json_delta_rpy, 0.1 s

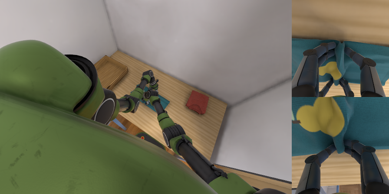R 418 264 20, 0 0 -100, -5 -100 0, 18, tips 0 -18 146, 12 17 147, -12 17 147. L 559 255 20, 0 0 -100, -6 -100 0, 22, tips 0 18 146, 12 -20 147, -12 -21 146. Base. Camera 85 36 919, 38 25 -89, 55 -84 0

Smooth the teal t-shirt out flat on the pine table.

{"right": {"grip": 0.06, "thumb": {"thumb_x": 0.0, "thumb_y": 1.5, "thumb_z": 0.0}, "index": {"index_x": 0.0, "index_y": -1.4, "index_z": 0.1}, "middle": {"middle_x": 0.0, "middle_y": -1.4, "middle_z": 0.0}}, "left": {"grip": 0.10, "thumb": {"thumb_x": 0.0, "thumb_y": -1.1, "thumb_z": 0.0}, "index": {"index_x": 0.0, "index_y": 1.2, "index_z": 0.0}, "middle": {"middle_x": 0.0, "middle_y": 1.3, "middle_z": -0.2}}}
